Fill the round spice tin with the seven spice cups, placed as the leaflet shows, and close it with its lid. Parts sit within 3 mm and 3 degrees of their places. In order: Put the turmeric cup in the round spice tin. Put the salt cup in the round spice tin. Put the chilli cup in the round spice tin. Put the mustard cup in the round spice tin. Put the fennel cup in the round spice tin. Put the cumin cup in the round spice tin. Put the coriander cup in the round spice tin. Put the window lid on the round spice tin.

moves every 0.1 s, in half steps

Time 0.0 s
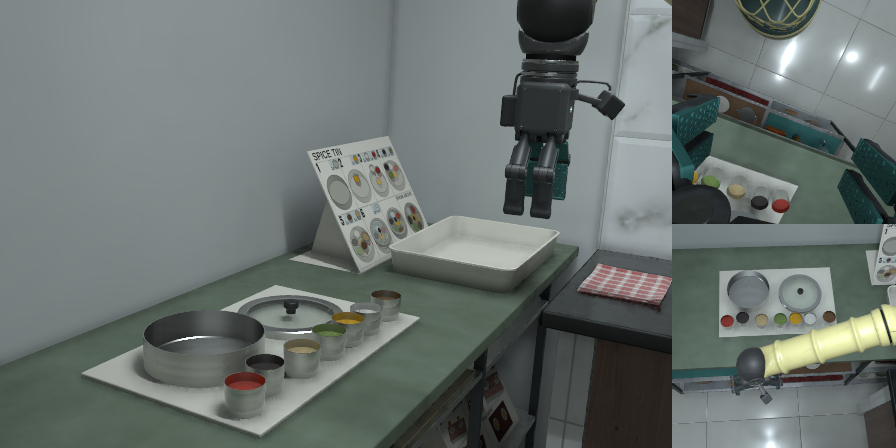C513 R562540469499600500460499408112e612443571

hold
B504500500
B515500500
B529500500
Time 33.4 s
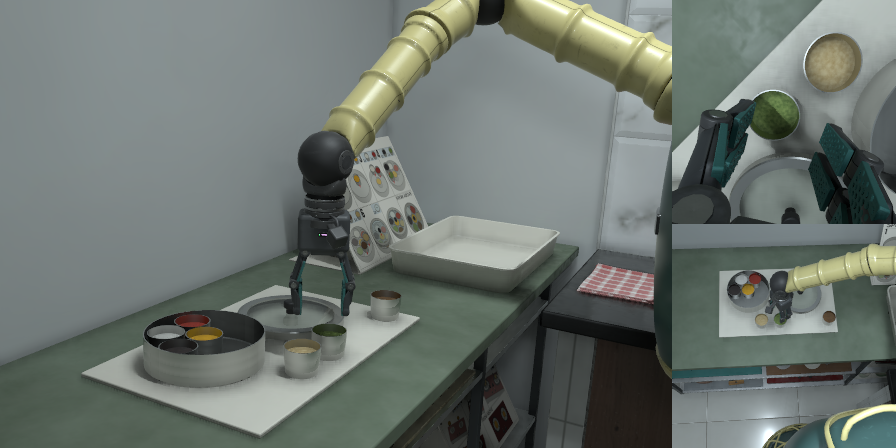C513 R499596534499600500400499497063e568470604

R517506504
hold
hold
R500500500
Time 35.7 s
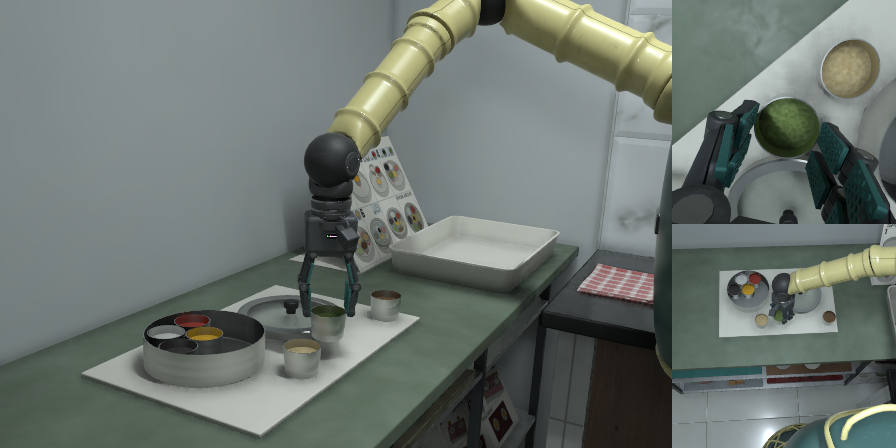C513 R499594533500600500401500487057e568469605

R431452459500476500500
R413480450500474500500
R404498445500474500500
R404502445500476500500
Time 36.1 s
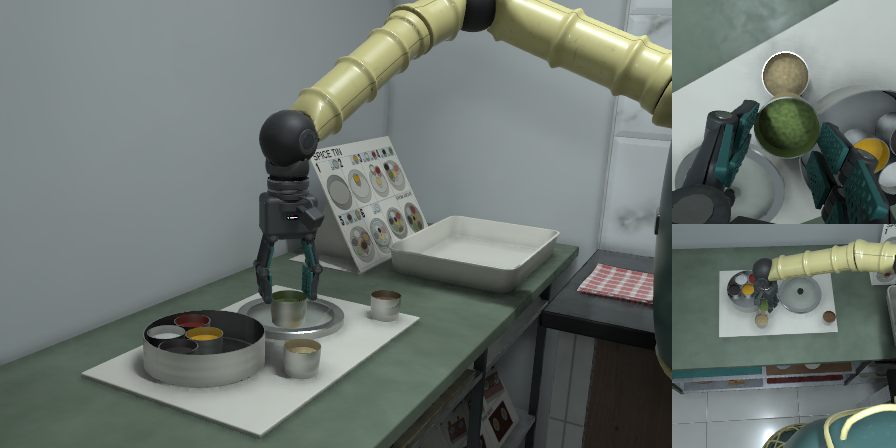C513 R482587523501600500405501468057e560475596

R405504444499476502500
R408504443501476503500
R424508455501480503500e460538438
R447512468501484503500e471530453
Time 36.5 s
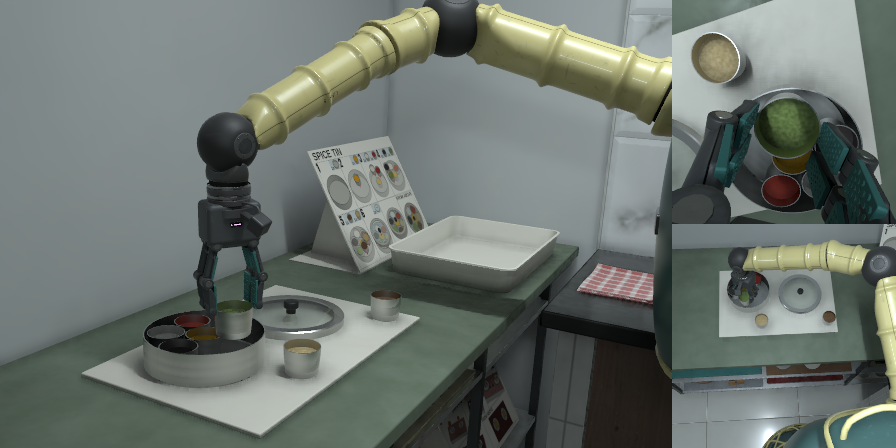C513 R464587513502600500411501454057e549485581

R474508485e487514476
R493504495
hold
hold
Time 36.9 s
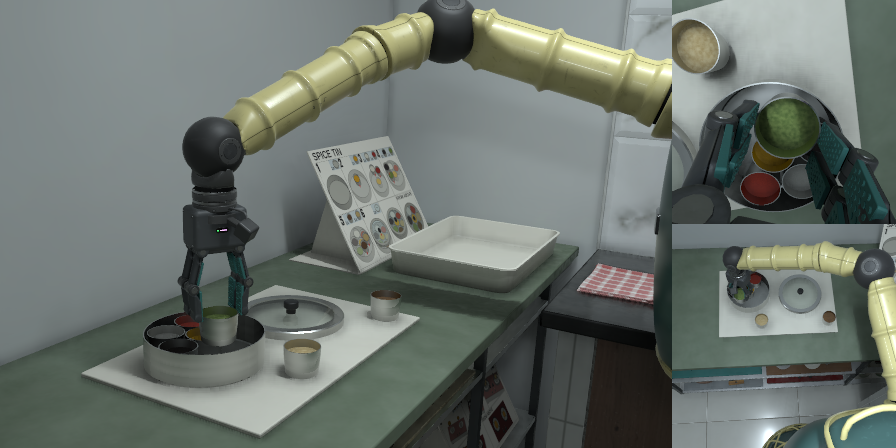C513 R459589510500600500414500449057e547487578

R502504501
R502508501
R502516501
R502526501
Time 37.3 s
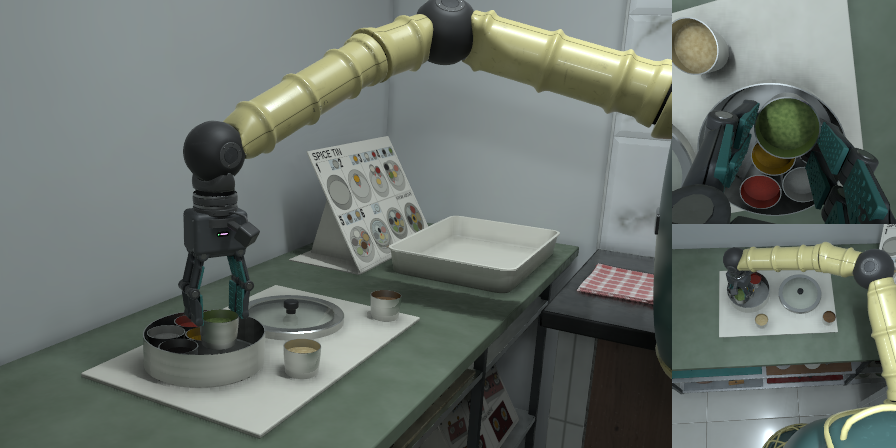C513 R459591510500600500414500449057e547488578

R501540498
R501548498
R500540500
R500524500
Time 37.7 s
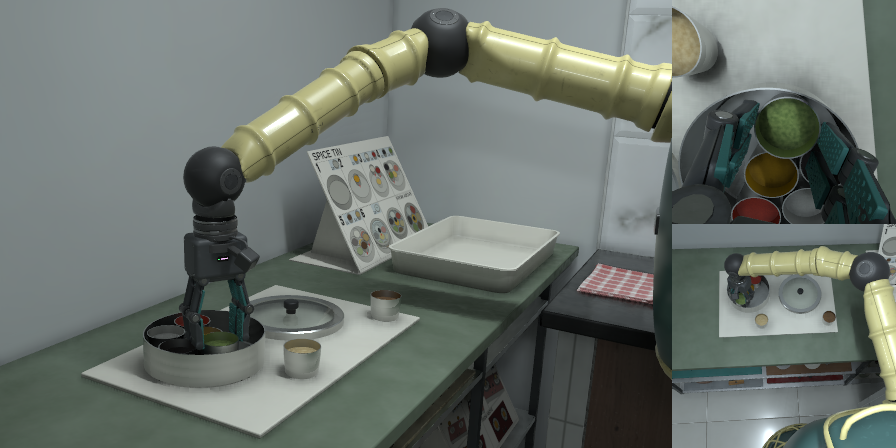C513 R459600510500600500414500449057e545494578

hold
hold
R500500500
hold
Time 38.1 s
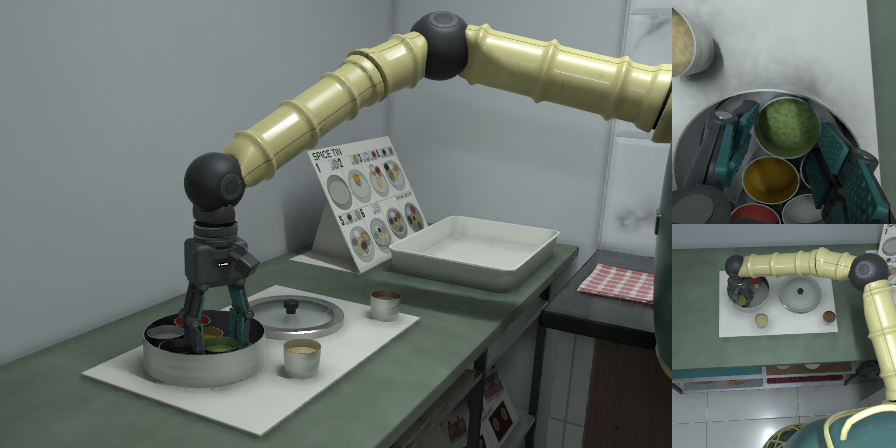C513 R459601510500600500414500449057e545495578

R500500500500500500510
R500500500500500500506
hold
hold
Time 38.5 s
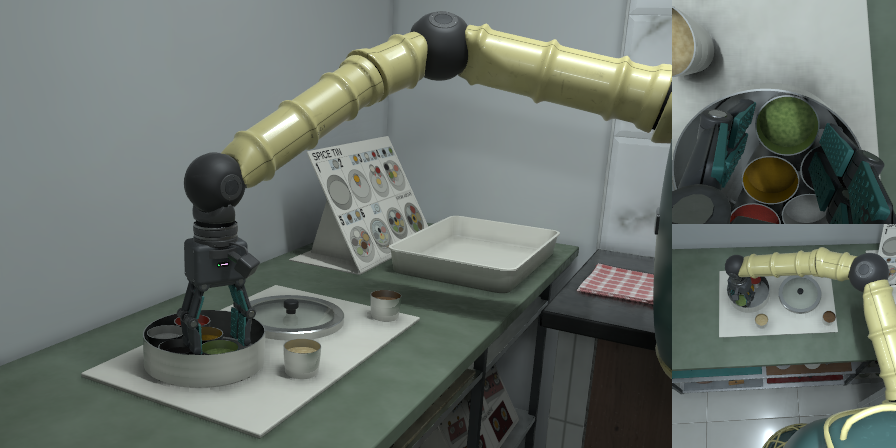C513 R459601510500600500414500449063e545495578

R502496501
R508474506500506500500
R519454518500516500500
R544460542500524500500
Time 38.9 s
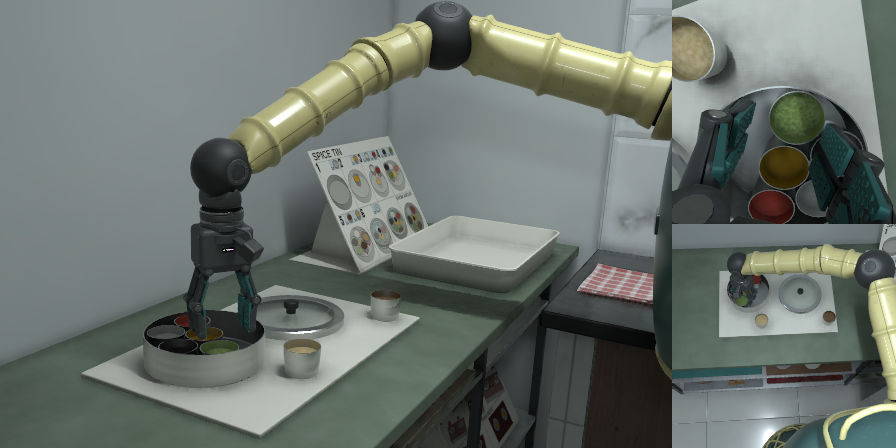C513 R462595513500600500410500456063e547490580

R568478564500530500500e543444561
R577494575500534500500
R577498575498534499500
R577500575499534497500
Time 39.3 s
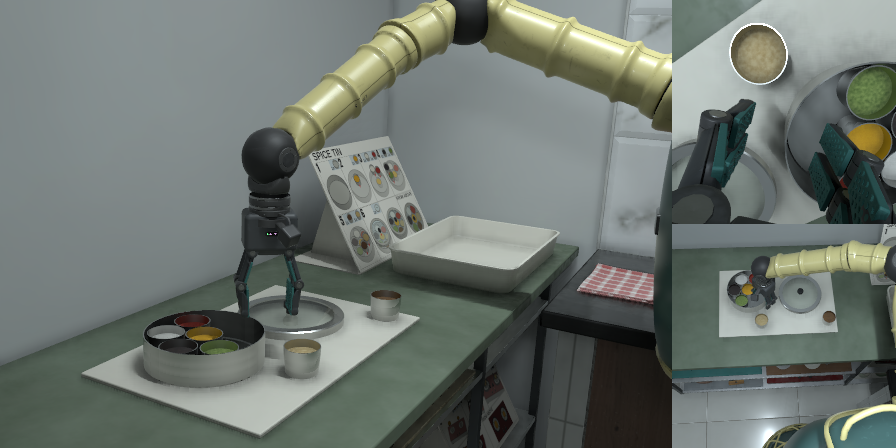C513 R479594529499600500402499480063e558479595

R578500576501534498500
R578502576501534498500e558460557
R580502578499534497500e559462555
R578500576499534497500
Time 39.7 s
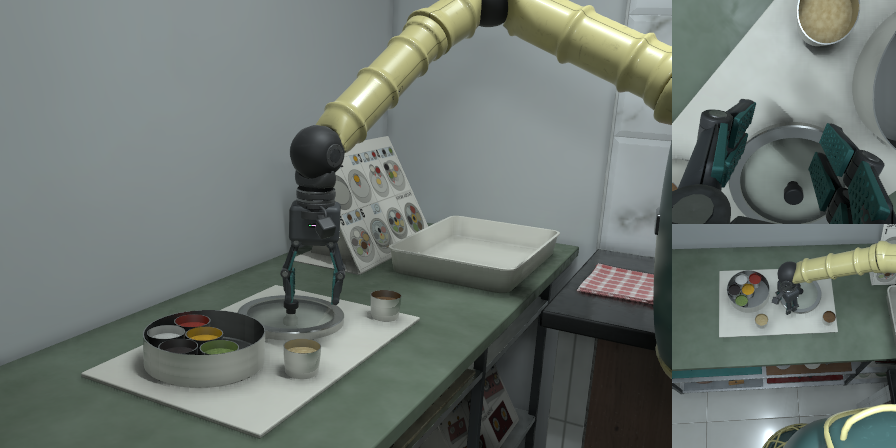C513 R496594546499600500400499506063e570470609

R578500576501536498500
R577500578501534498500
R576500577501534498500
R577502575501534498500
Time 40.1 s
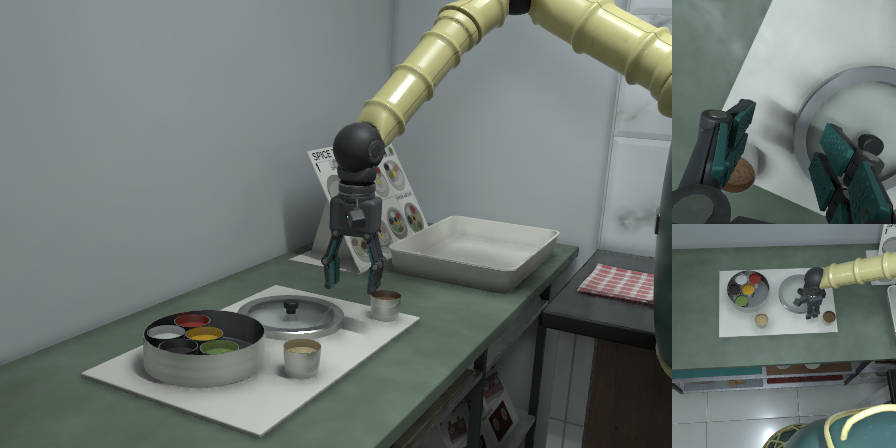C513 R513594563499600500405499532063e585464621

R575504574499532497500
R562508562499526497500
R544512545501520498500e537490521
R524508522e515492506
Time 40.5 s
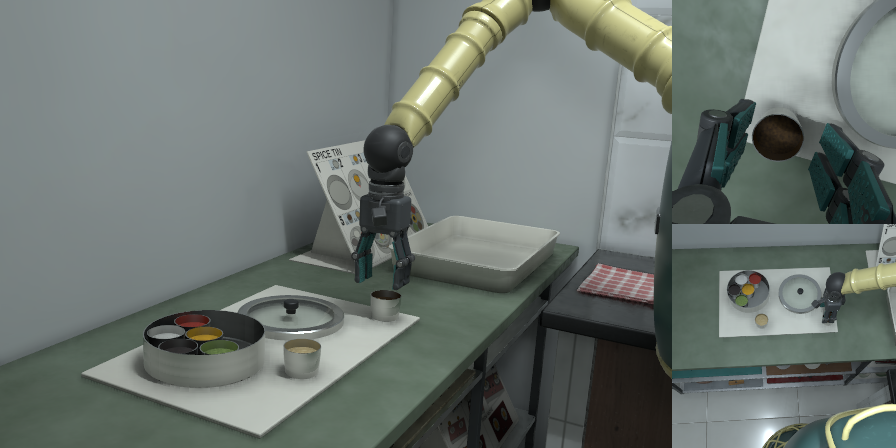C513 R525596575500600499413500549063e598461629

R507502505e503496499
hold
hold
R500520500500500500504
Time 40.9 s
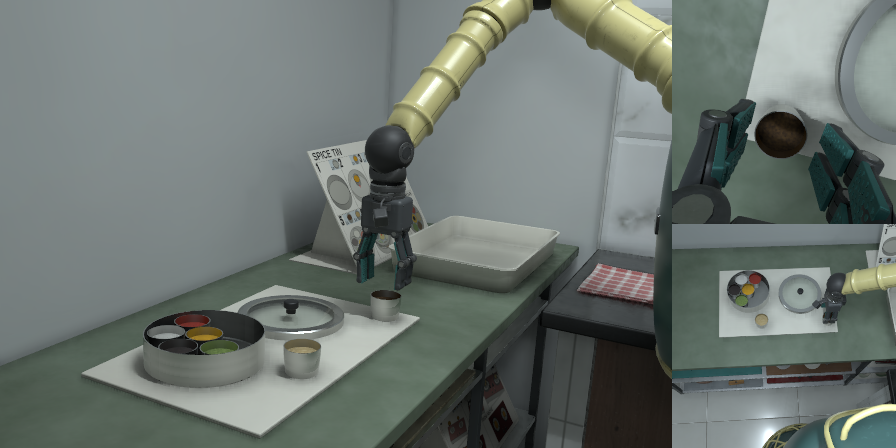C513 R525596575500600500413500549063e599461629

R500538500
R498538499
R498524499
R501510498
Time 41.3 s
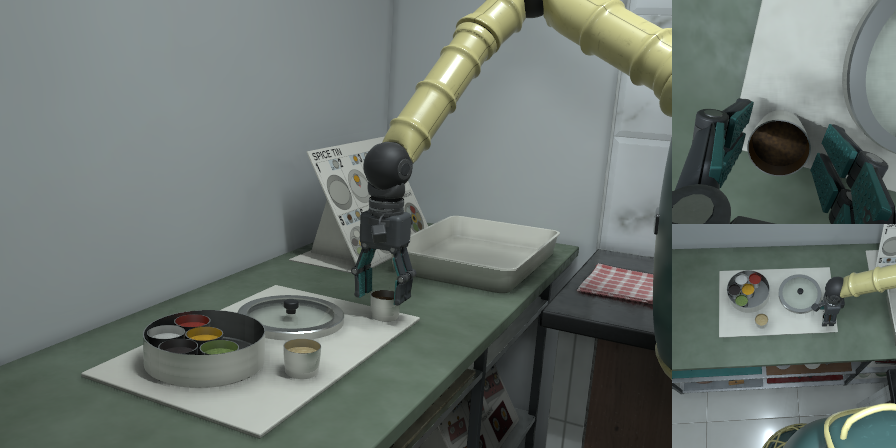C513 R525604576500600500413500549067e595465629

hold
hold
hold
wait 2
R500500500500500500483
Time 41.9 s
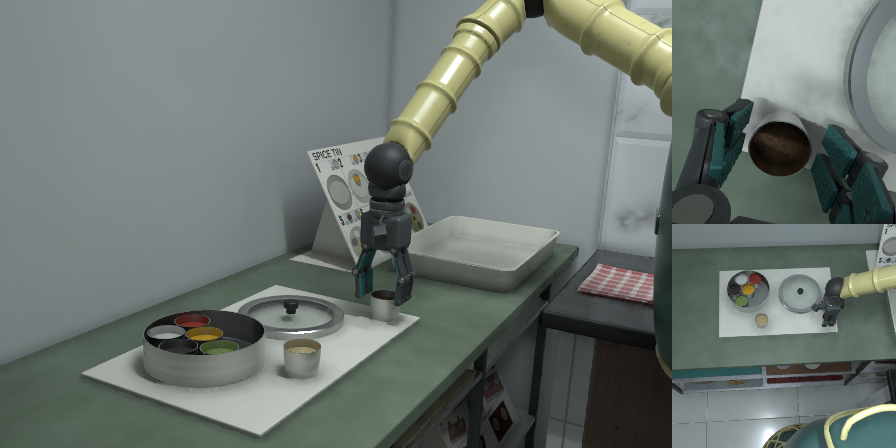C513 R525604575500600500413500549067e595465629

hold
hold
hold
R498484499500504500500
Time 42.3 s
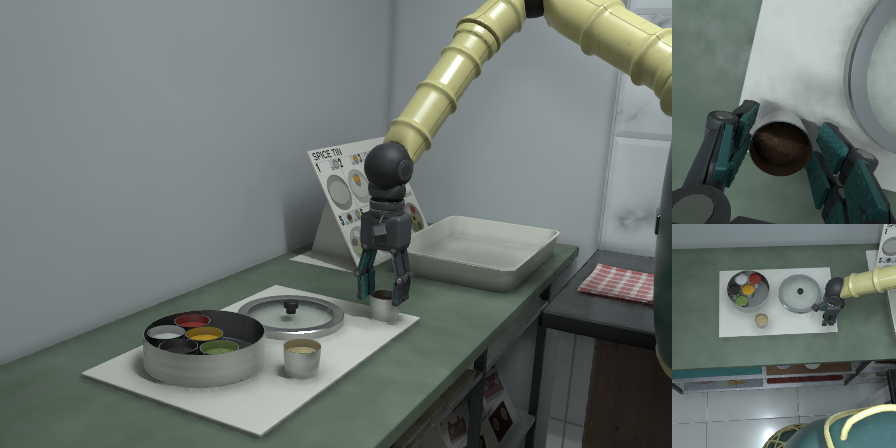C513 R525604575500600500413500549057e595465629

R498456499500512500500
R490434490500520500504
R473422476500528500500
R452438457501532498500
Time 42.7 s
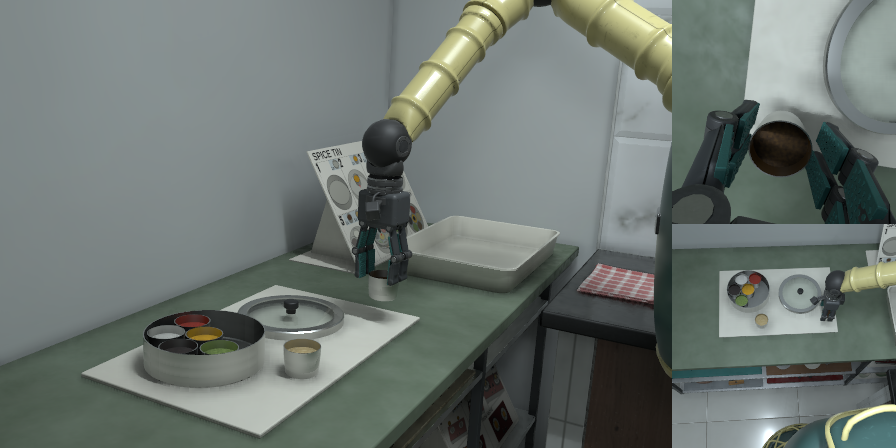C513 R524594574500600499419500558057e598458627

R432468440501534498500
R421490431502534501500
R421498428502534501500e425496426
R423500429500534500500e428502425
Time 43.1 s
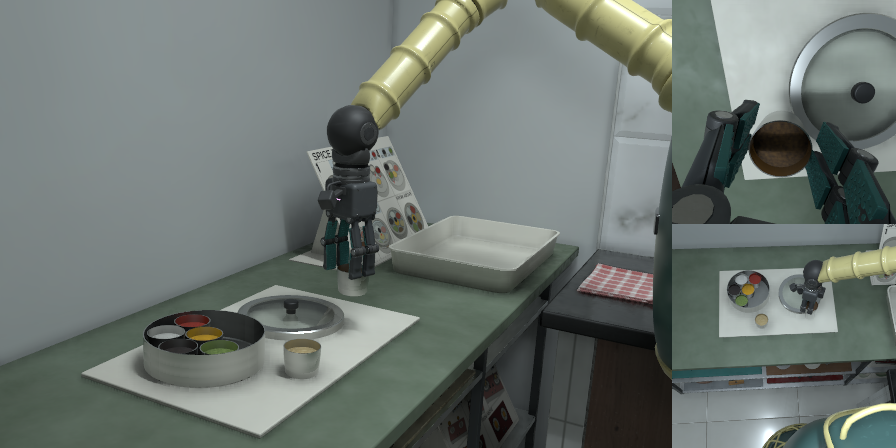C513 R506587559501600500439500579057e584456613

R423500429499534502500
R423502429501534503500
R423502429501532503500
R423500429501532503500
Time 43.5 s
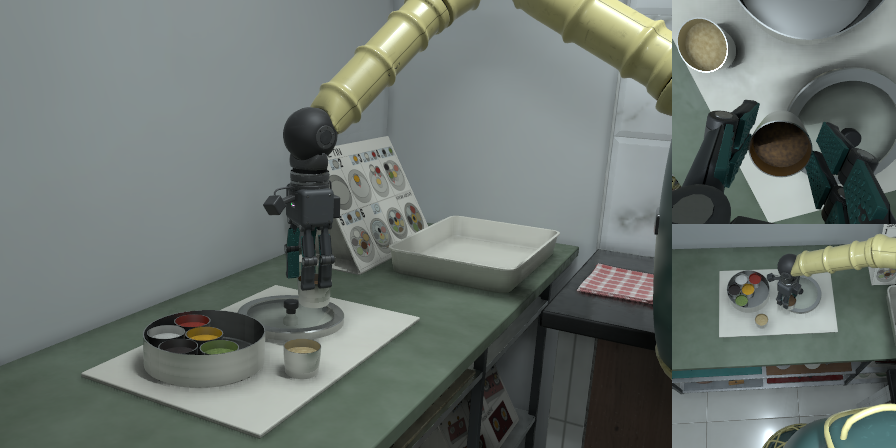C513 R489587543501600500462500592057e569458597

R423500429502534501500e444516420
R423500429502534501500e447518419
R424502430499534502500e452524423
R435506440499530502500
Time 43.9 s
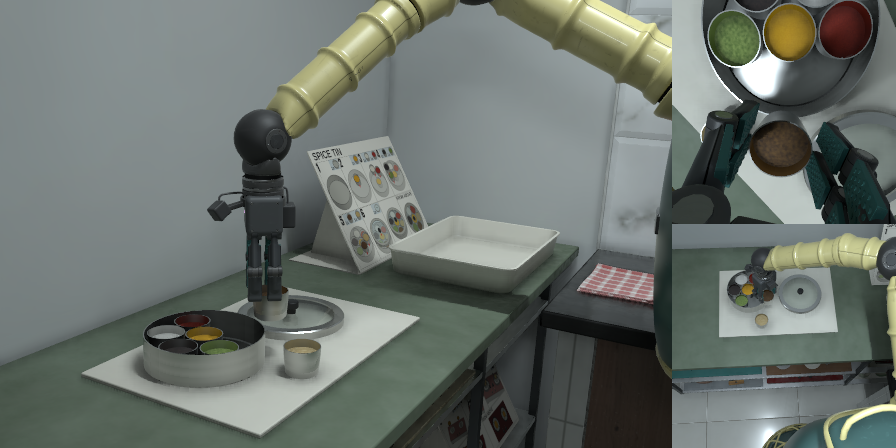C513 R474587529501600500484500599057e557463579

R450508456501522503500
R469508474501514503500
R488504489
hold
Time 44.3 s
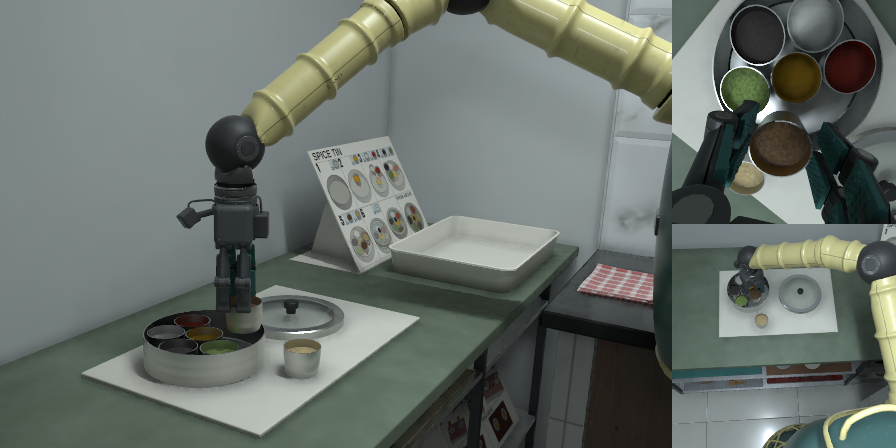C513 R465589520500600500499500600057e552467571

hold
hold
hold
R500502500
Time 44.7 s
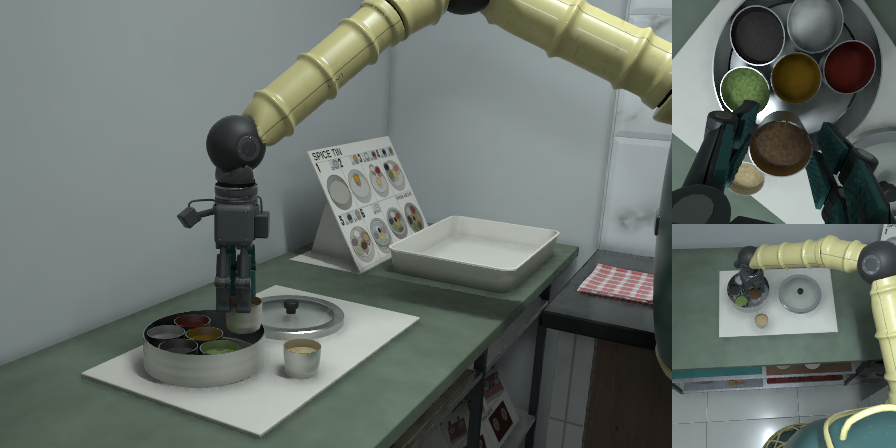C513 R465589521500600500499500600057e553467572

R501508498
R501518498
R500528500
R500538500
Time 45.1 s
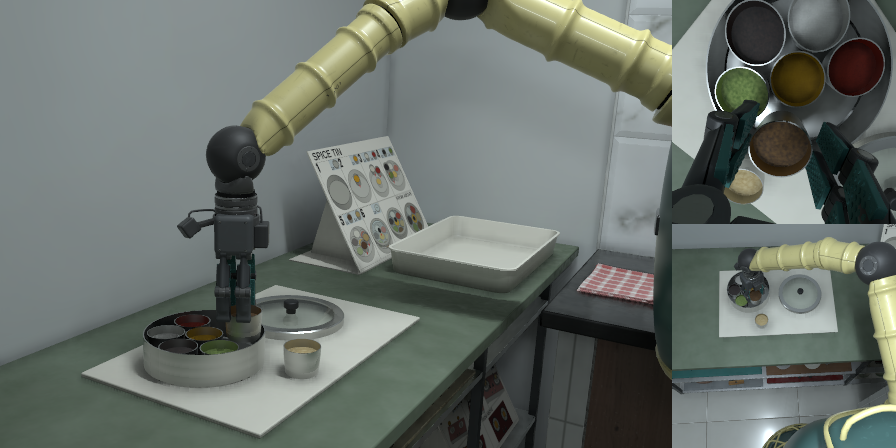C513 R465594520500600500499500600057e551469571

R500544500
R500536500
R501524498
R501510498
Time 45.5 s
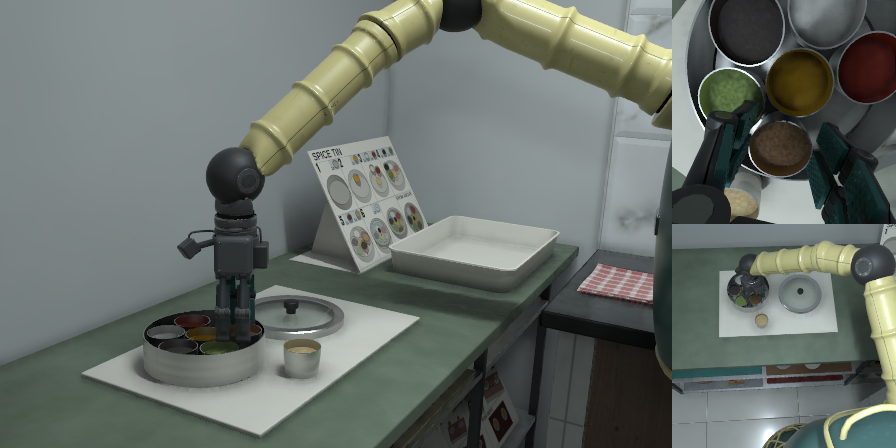C513 R465601521500600500499500600057e549474571

R501502498
hold
hold
R500500500500500500510
R501500498500500500506
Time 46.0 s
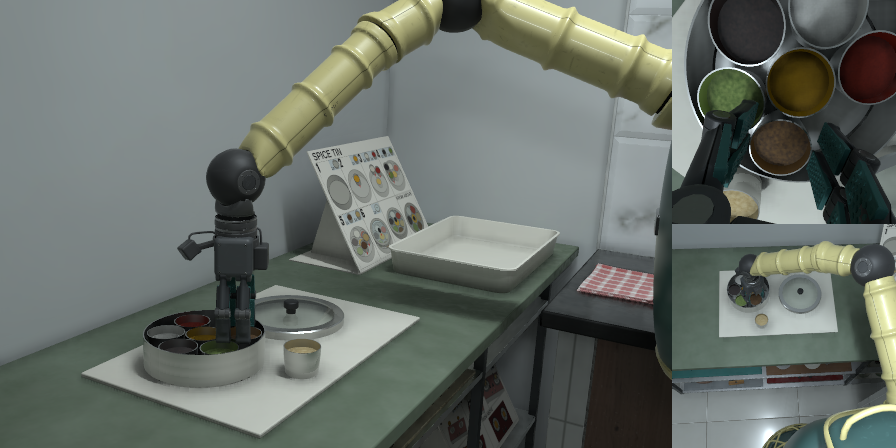C513 R465601520500600500499500600059e549475571

hold
hold
R500496500
R503478499500494500500
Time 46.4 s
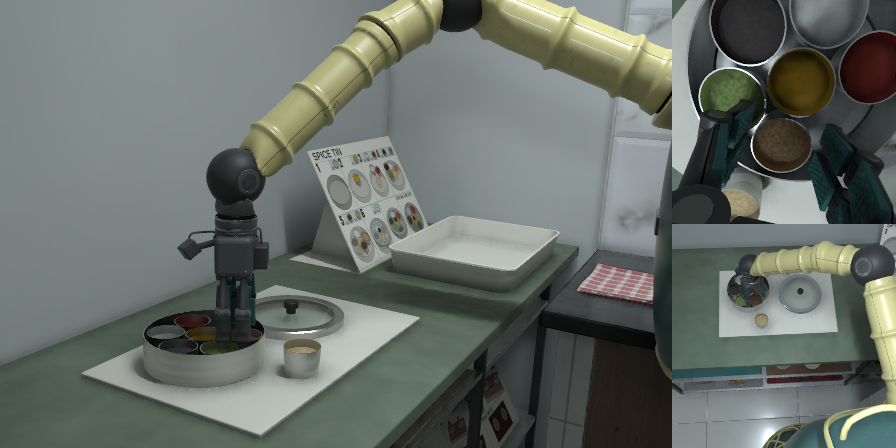C513 R465601520500600500498500600063e549474571

R512460496500484500500e513472506
R541462487500476500500e520460509
R569476477500470500500e524458514
R583492475500466500500e524462514
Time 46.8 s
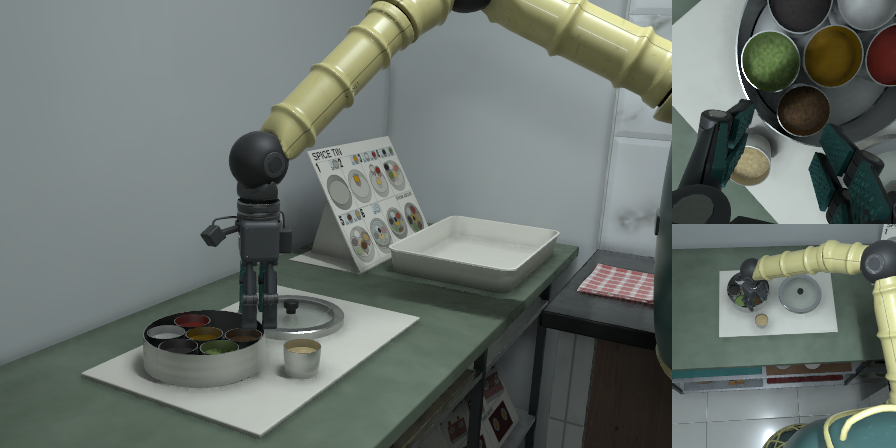C513 R474594518500600500482500598063e553466573

R580502475498466499500e519470511
R565510480499474497500e512484508
R544512486501482498500
R522510493500490500500
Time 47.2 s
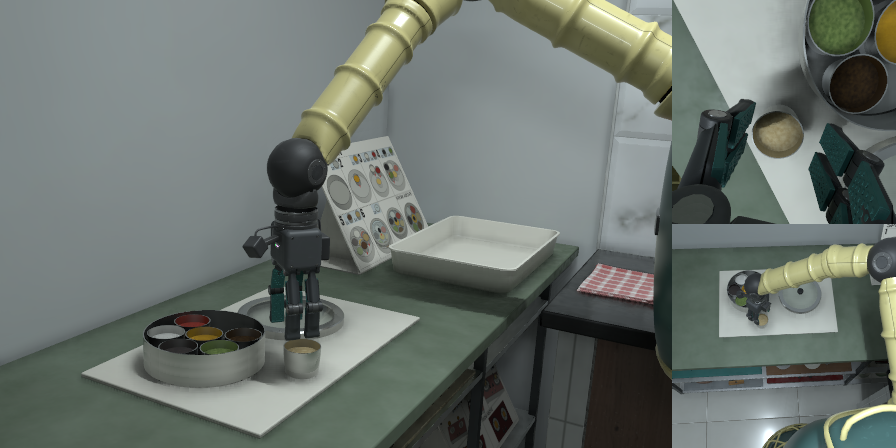C513 R488596513500600500461499592063e556461574

hold
hold
hold
R499520497499500497504
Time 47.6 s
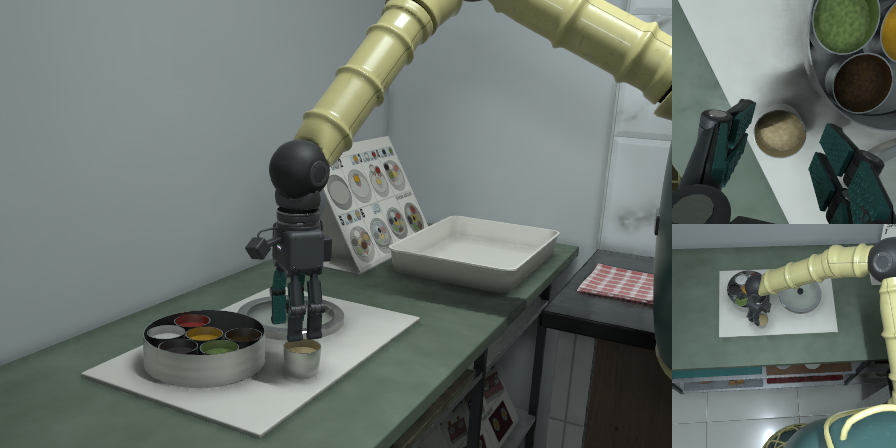C513 R488597513500600500461500592063e557461575

R502538497
R501538498500500500500
R500524500
hold
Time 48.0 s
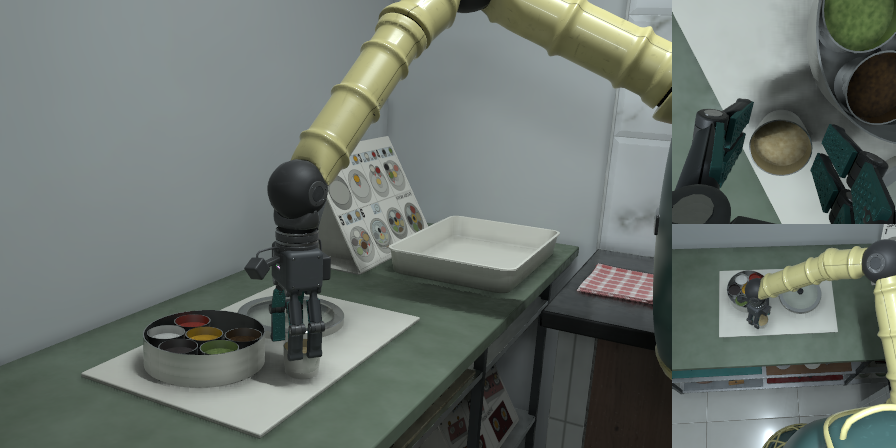C513 R489604513501600500461500592067e554466574

hold
R500500500
hold
R500500500500500500483
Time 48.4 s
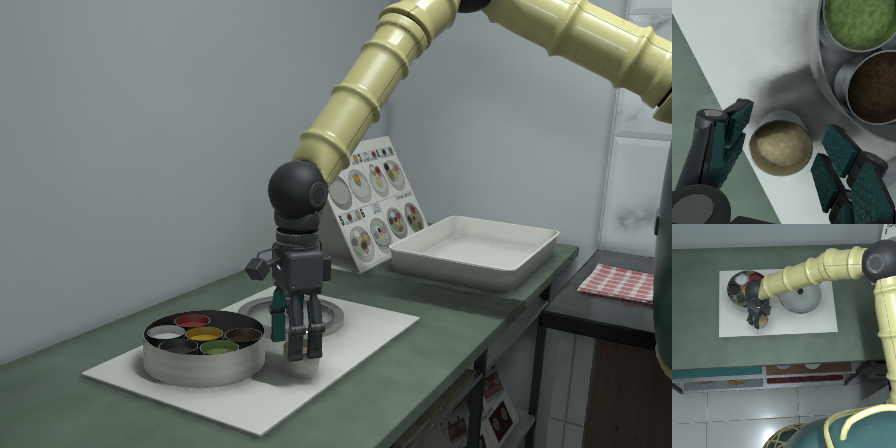C513 R489604513500600500461500592067e554466574

hold
hold
hold
R501496498500498500500
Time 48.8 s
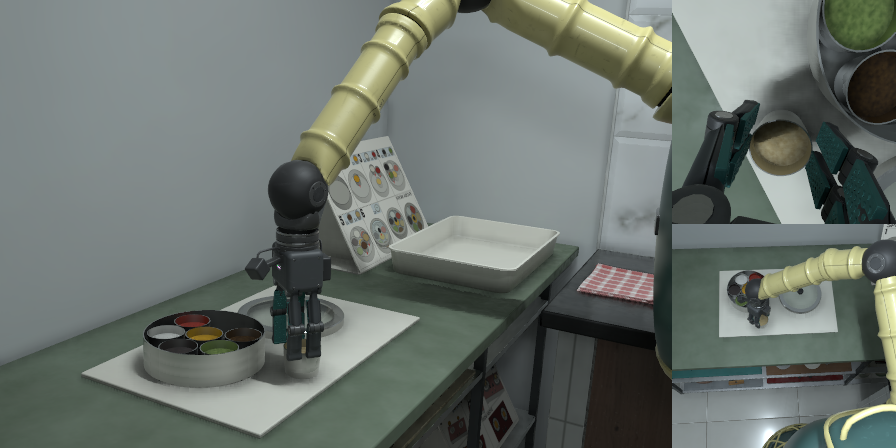C513 R489604513500600500460500592057e554466574

R499478497500492500500
R498454499500486500500
R491434506500476500500
R479428512500470500500e519482528
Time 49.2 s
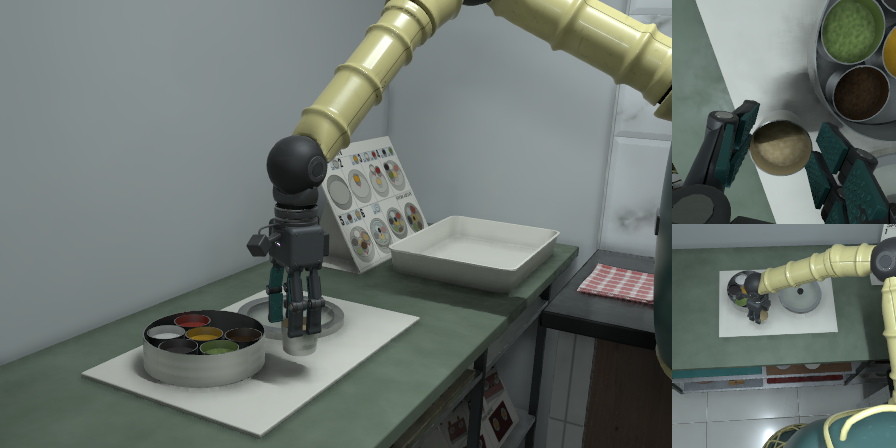C513 R487593513500600500448500585057e557463578

R456446525500466500500e509504528
R435472538500466500500e495530528
R424494542498466499500e487548525
R423502544500466500500
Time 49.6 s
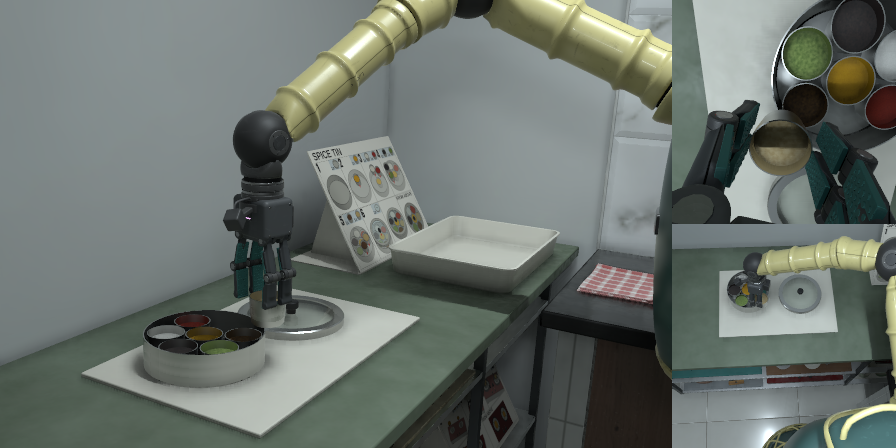C513 R473587522501600499427501569057e557468584

R429504543500466500500
R433502541501468503500
R446508533501474503500
R464510521502482501500
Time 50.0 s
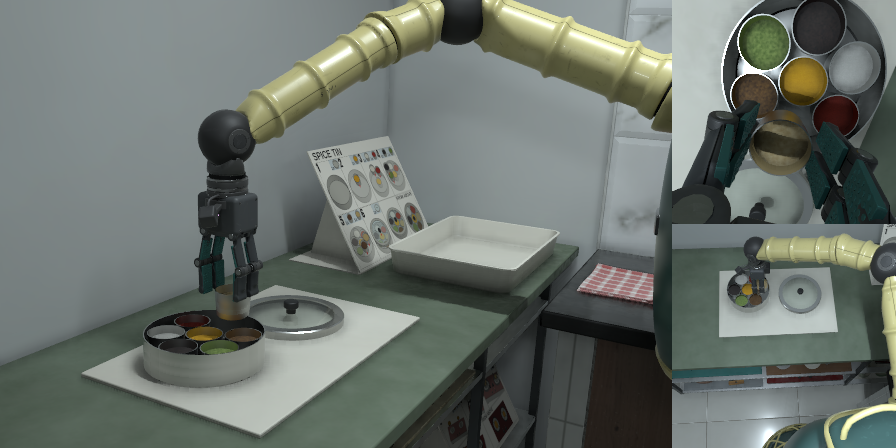C513 R460588530501600500414501551057e553479586

R483508507502490501500
hold
hold
hold
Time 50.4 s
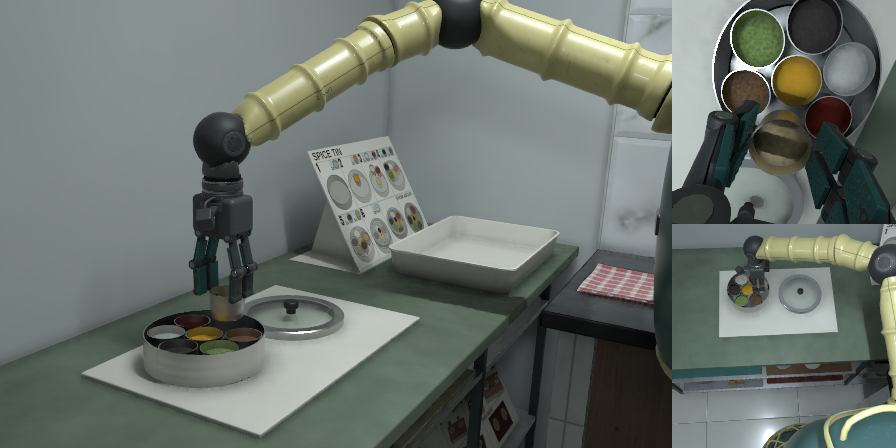C513 R459589531500600500413500549057e552481586

R502504504
R504508505
R505516503
R502526501
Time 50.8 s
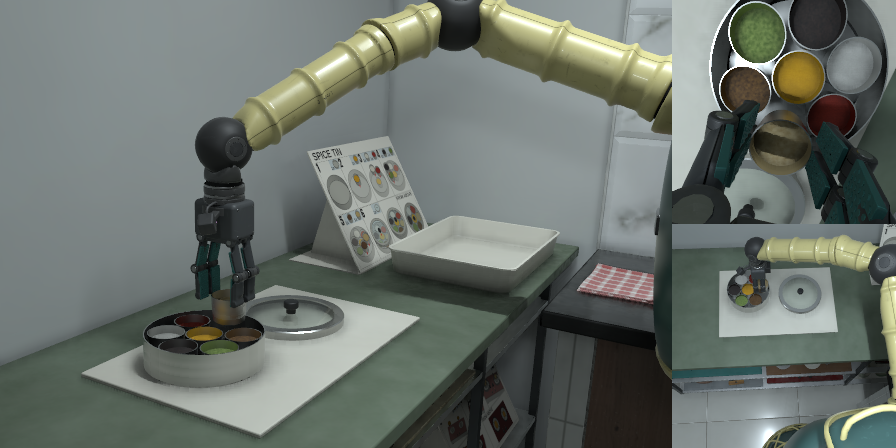C513 R459592532500600500413500549057e552482587

R500540500
R501546498
R501538498
R501522498
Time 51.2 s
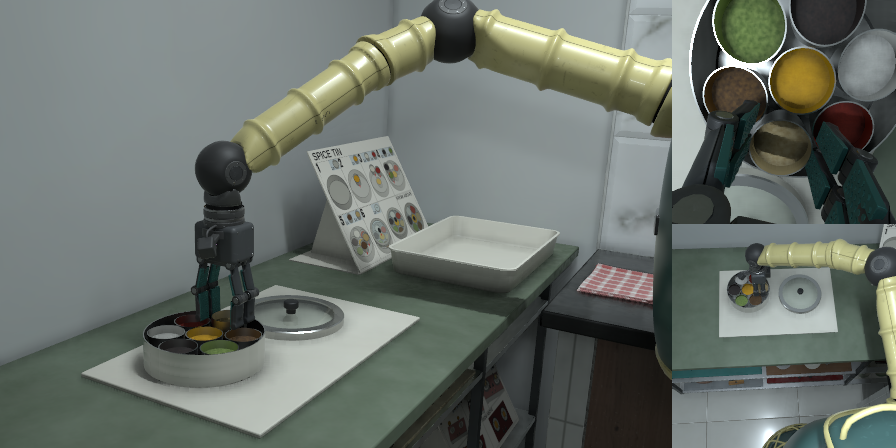C513 R459601531500600500413500549057e550487586

R500510500
R500502500
hold
hold
R500498500500500500510
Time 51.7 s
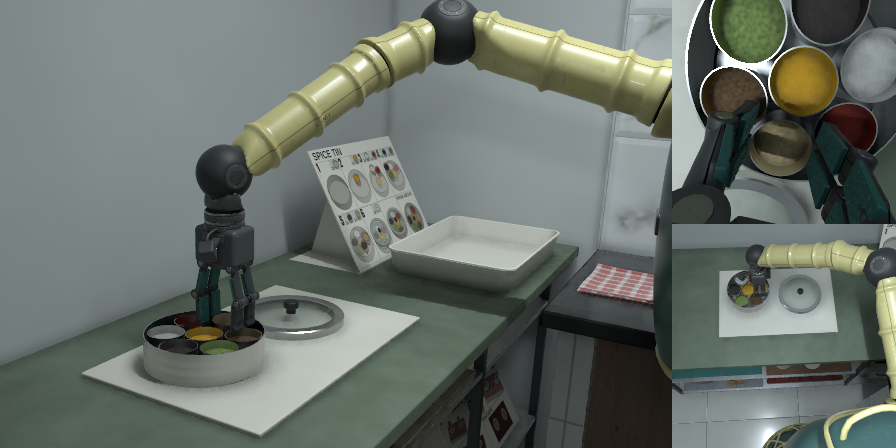C513 R459601531500600500413500549057e550488586

R500498500500500500506
hold
hold
R502496501
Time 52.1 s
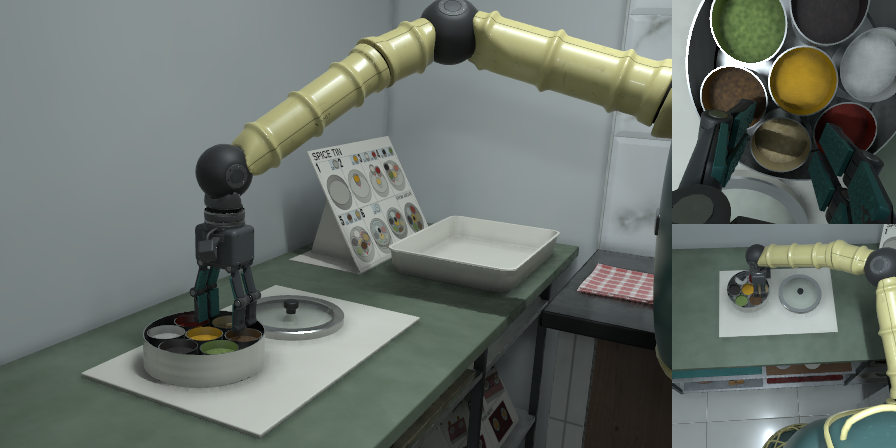C513 R459601532500600500413500549063e550488586

R504476508e510478507
R512456521e519464518
R533460550e534464546
R551480577498500499500e548468567
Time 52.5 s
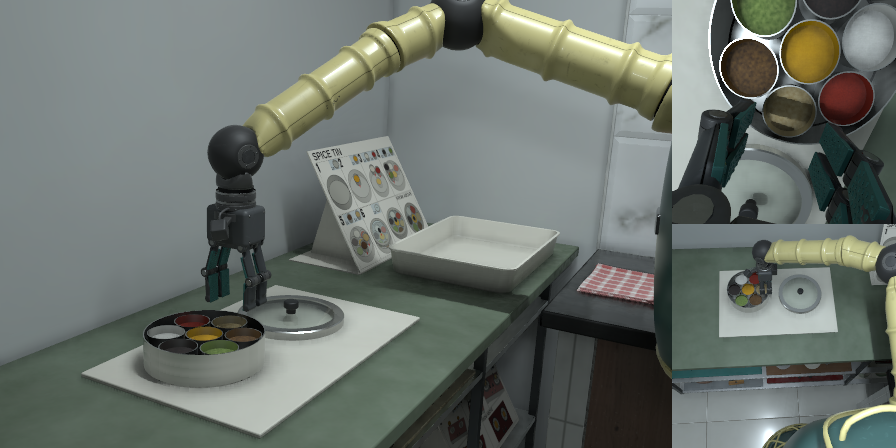C513 R464594539500600500413500549063e554482591

R557496593
R559502594
R561502591
R556502588
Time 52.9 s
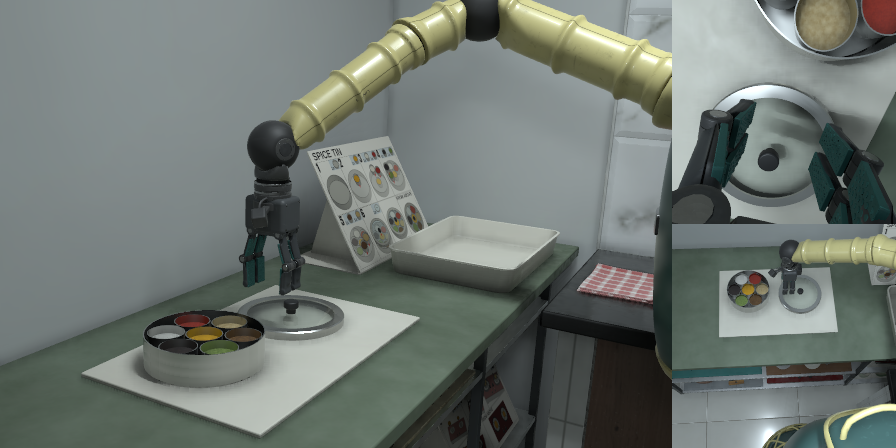C513 R477594560500600500413500549063e567477608

R546508574
R534514553
R518510527
Re503494499
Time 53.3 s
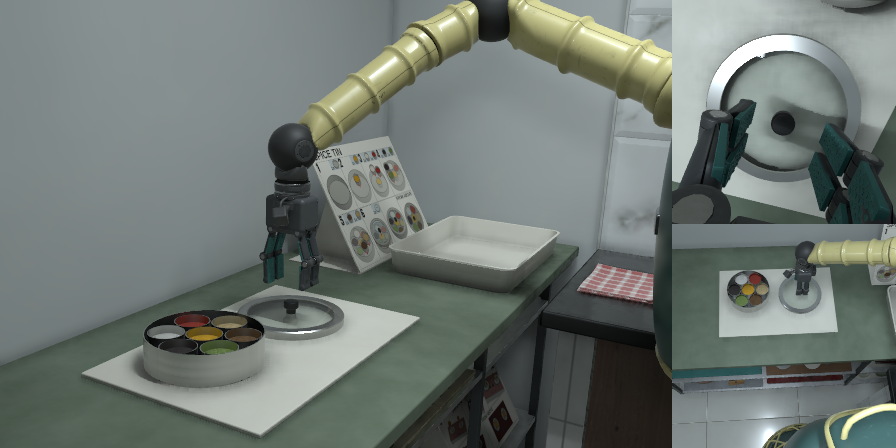C513 R483596570500600499413500549063e574477617

hold
hold
hold
hold
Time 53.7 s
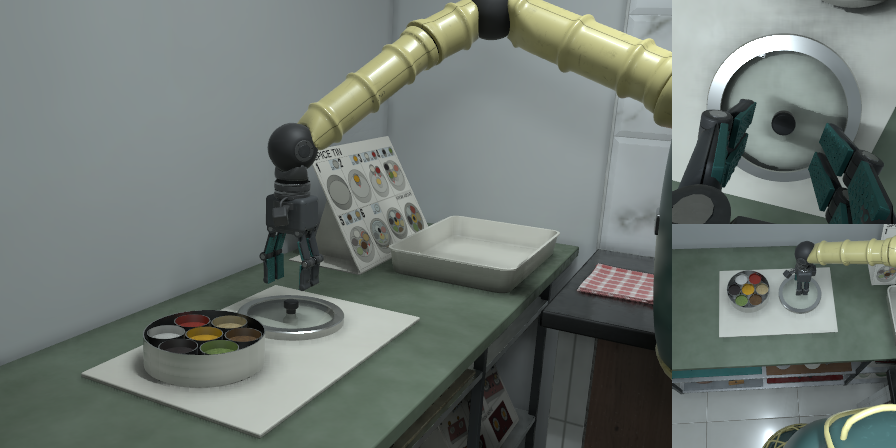C513 R483596570500600500413500549063e574476616

R500498500
R498498499
hold
hold
hold
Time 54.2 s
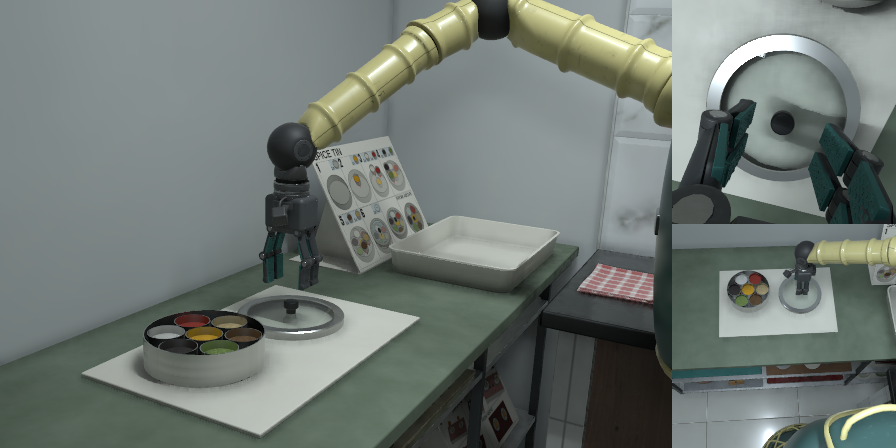C513 R483596570500600500413500549063e574476616

R503536499500500500483
R503568499
R503562499
R500530500
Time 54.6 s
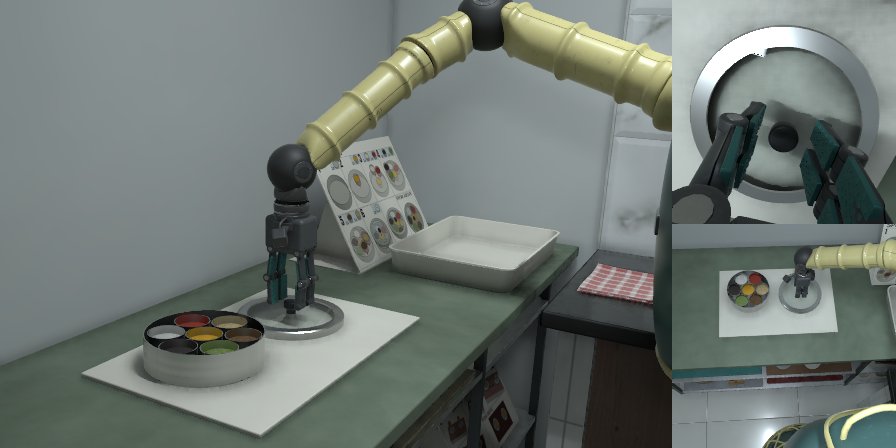C513 R483605570501600500413501549046e571482616

R501510498
hold
hold
hold
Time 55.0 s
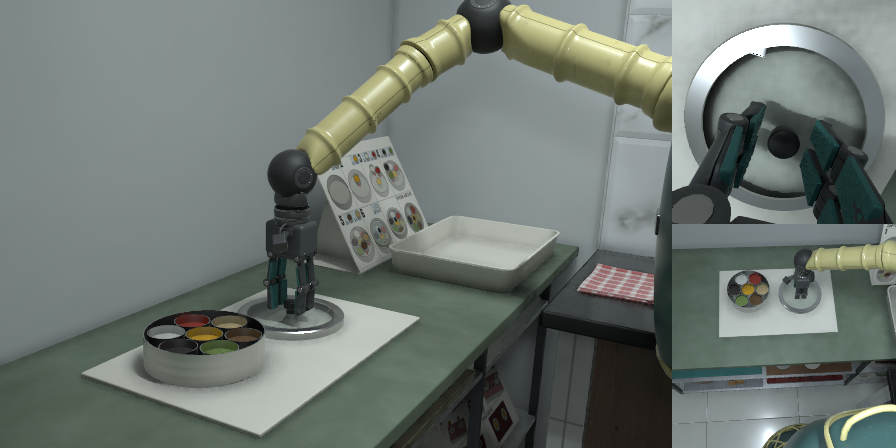C513 R483608569500600500413500549046e571483616

R502498501500500500469
hold
hold
hold
